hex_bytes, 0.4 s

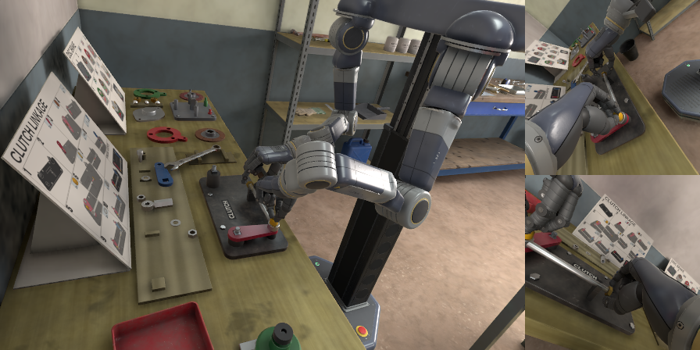R 39 482 755, -48 86 -18, -80 -52 -29, 13, tips 15 27 125, 15 67 126, 6 43 74, -10 41 66, -21 39 60. L 102 457 587, -1 100 2, 35 2 -94, 0, tips 15 -41 123, 24 -55 126, 6 -53 122, -10 -41 60, -22 -41 54. Base. Camera 527, 8 51 85, 99 -15 0

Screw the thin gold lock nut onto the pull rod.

8048027F96557FF7FAF2380182D8018027B78018008008008008008008008008007FC7FE802800800800FF4800800800800800800800800800800800800800800800800800800
